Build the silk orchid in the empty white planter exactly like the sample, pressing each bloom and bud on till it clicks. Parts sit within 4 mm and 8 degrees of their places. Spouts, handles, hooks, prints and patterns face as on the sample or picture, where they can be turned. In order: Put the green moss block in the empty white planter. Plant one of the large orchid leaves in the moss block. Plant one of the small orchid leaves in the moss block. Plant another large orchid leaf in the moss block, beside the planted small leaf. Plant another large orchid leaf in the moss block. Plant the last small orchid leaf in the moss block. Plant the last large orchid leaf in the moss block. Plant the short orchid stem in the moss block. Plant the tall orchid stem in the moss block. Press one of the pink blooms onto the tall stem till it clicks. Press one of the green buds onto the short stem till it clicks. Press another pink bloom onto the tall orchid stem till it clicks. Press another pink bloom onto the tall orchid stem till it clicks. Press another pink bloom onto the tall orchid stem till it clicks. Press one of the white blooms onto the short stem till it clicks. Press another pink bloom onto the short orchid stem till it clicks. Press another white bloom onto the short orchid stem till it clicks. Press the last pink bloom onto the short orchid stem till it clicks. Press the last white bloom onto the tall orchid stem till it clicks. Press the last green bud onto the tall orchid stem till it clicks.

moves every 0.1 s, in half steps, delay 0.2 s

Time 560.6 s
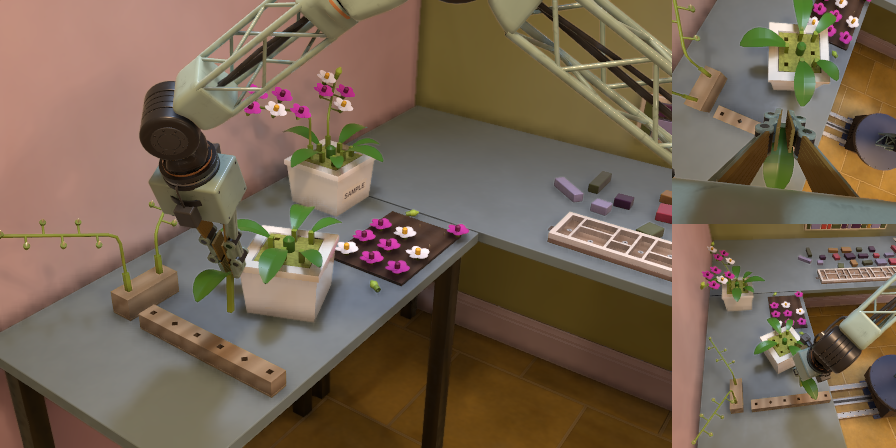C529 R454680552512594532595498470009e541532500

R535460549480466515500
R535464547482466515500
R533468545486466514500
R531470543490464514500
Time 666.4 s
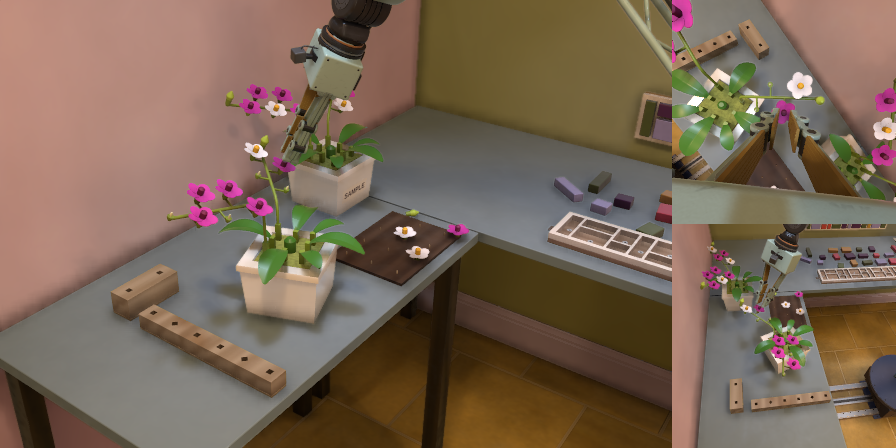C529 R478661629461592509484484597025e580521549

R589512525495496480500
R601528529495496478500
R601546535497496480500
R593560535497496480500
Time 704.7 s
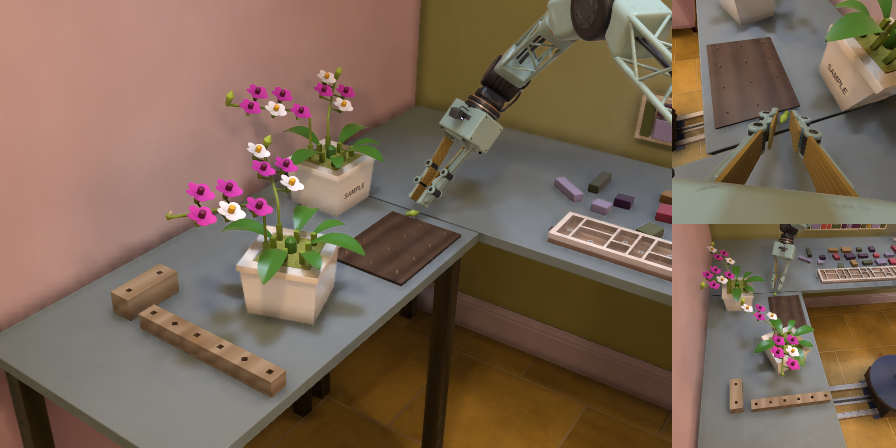C529 R552717684444577470453500588024e624586615

hold
R496508498
R492518494502498500500
R486526492
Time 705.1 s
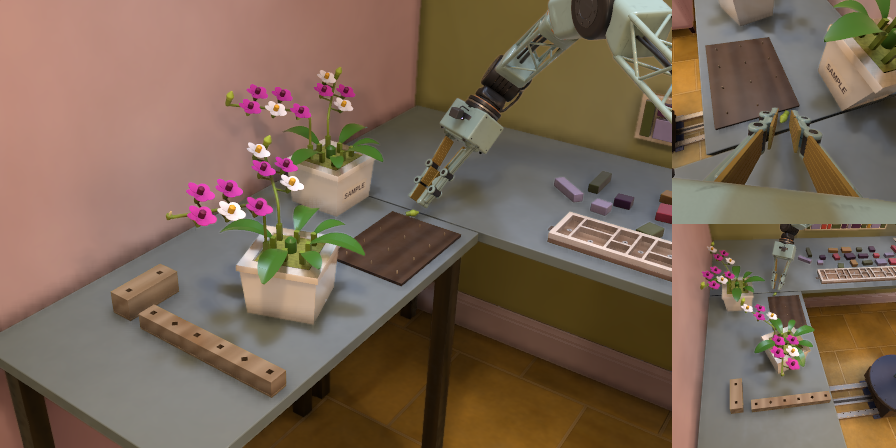C529 R552717684443577470453500588024e624585615

R484526492500498500500
R486520494
R490514494
hold
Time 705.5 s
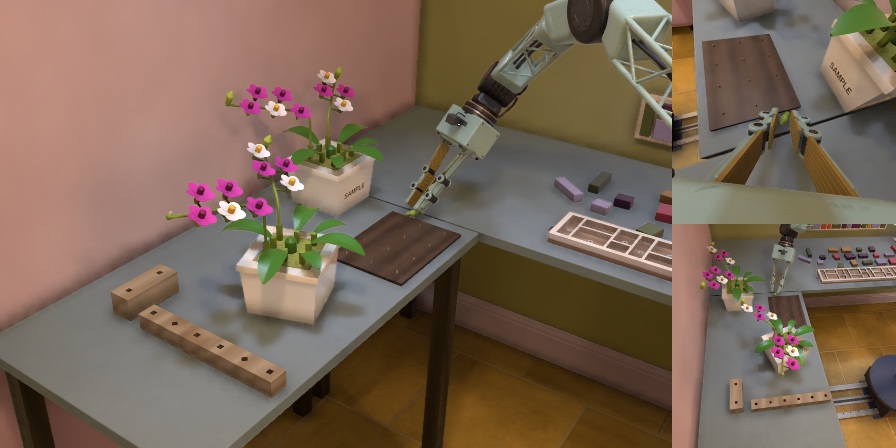C529 R550722682444577469452500588024e622589615

hold
hold
R500500500500500500476
hold
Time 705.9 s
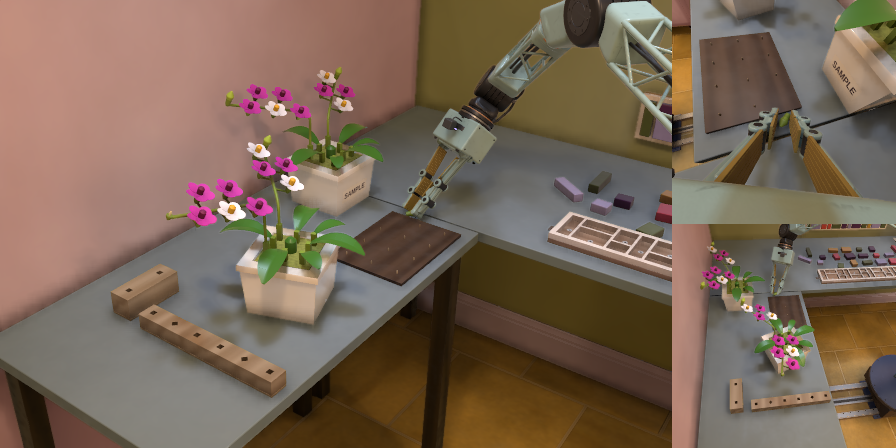C529 R549723682444577469452500588024e621589615

hold
hold
hold
hold
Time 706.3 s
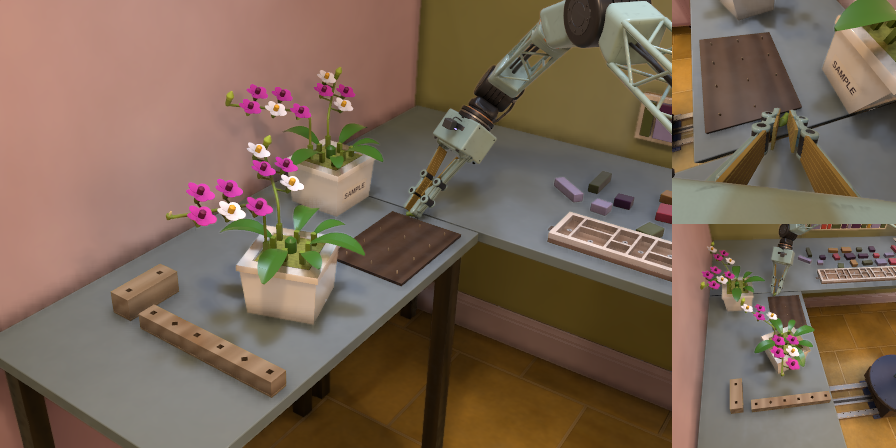C529 R549723682444577469452500588016e621589615

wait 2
R500488500
R500474498
R494464492504498498500
R483464480508498494500
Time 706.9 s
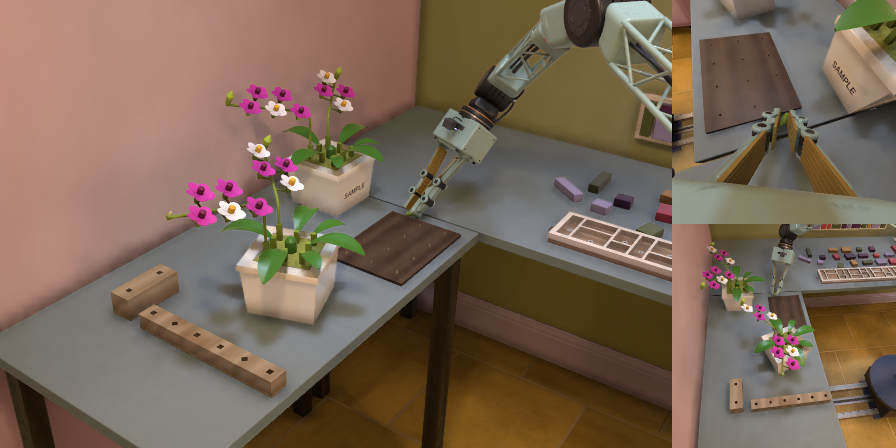C529 R549722682444577469452500588015e621587615

R465456459512496490500
R452444441516494488500
R442438430518494485500
R438438424518494485500
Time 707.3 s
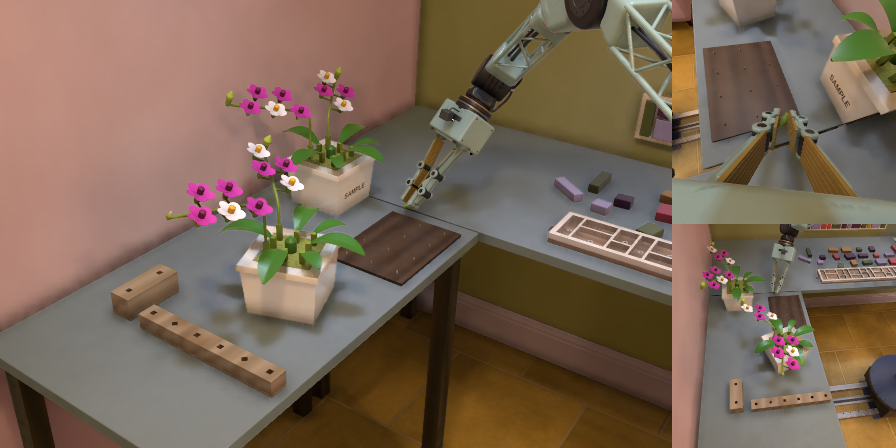C529 R544713676446580474451496587015e616571607

R434438422516492486500
R434440422516492486500
R434442422514492486500
R434442422514492486500
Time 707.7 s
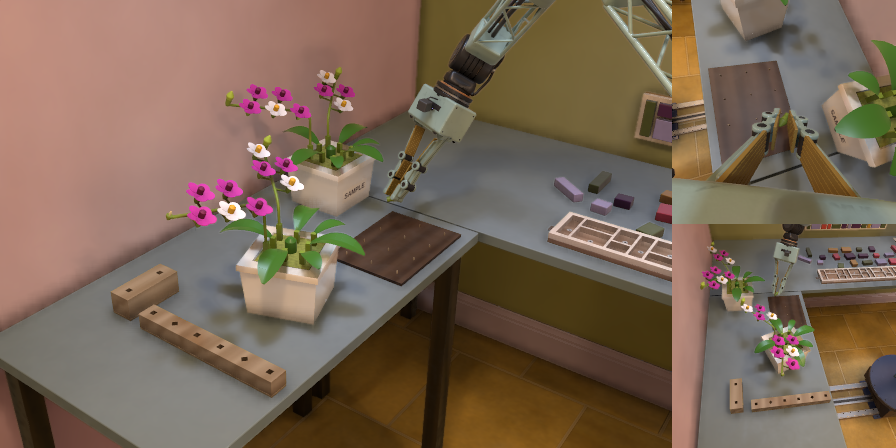C529 R531701661454587483447489584015e605548590

R434442422514494488500
R434444422514494488500
R434444420514494488500
R434444420514492488500
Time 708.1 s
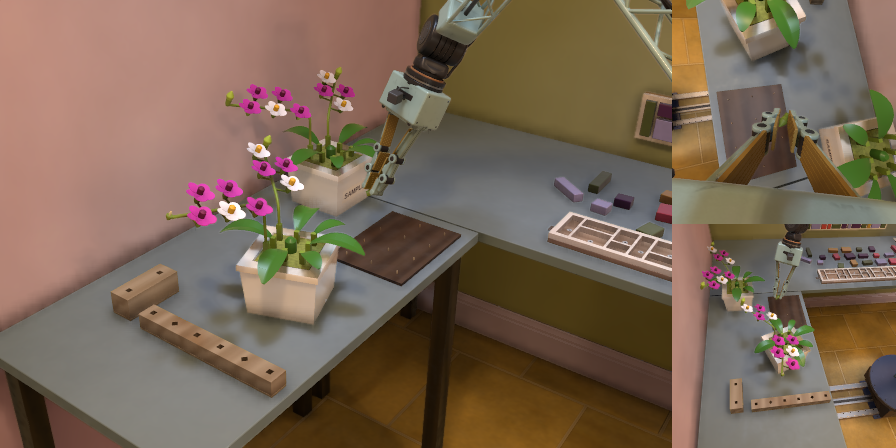C529 R518689645463592491443484580015e595533573

R434446420512492488500
R432446420512494488500
R432448420512494486500
R434448420514494486500
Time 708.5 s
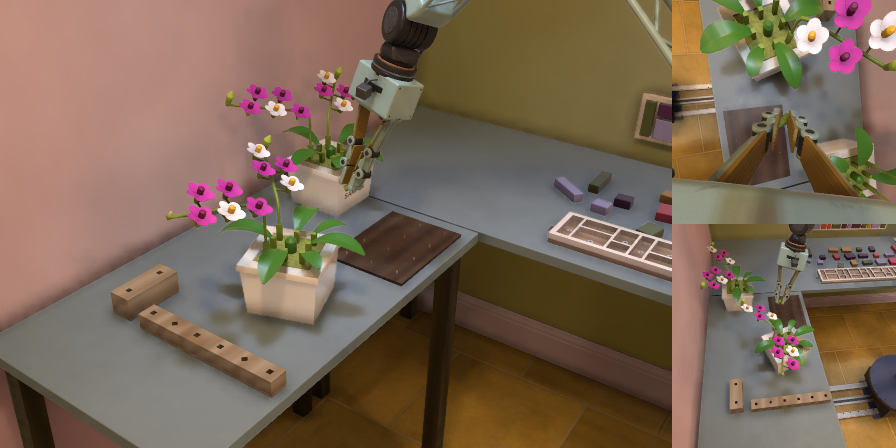C529 R504678628471596499438482576015e586522555

R434450420514494488500
R432450420514494488500
R432450418512494488500
R432452418512494486500
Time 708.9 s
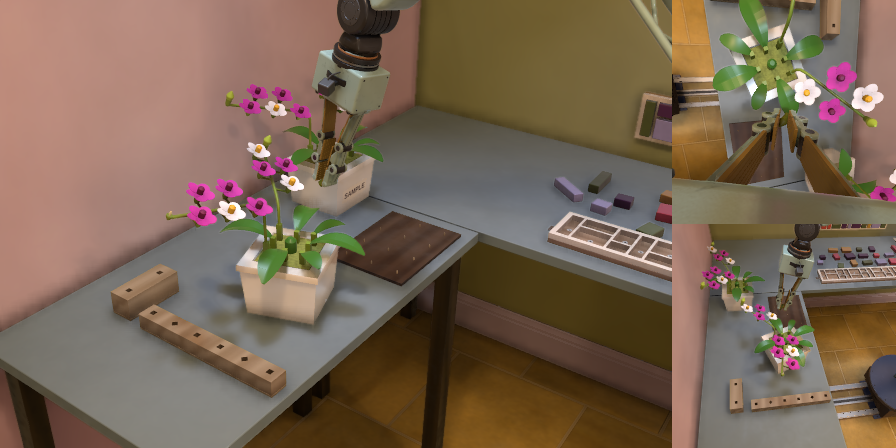C529 R491667612480598508433480571015e578516538

R432454418514492486500
R430456418514492486500
R430460416514492484500
R430460418516494484500
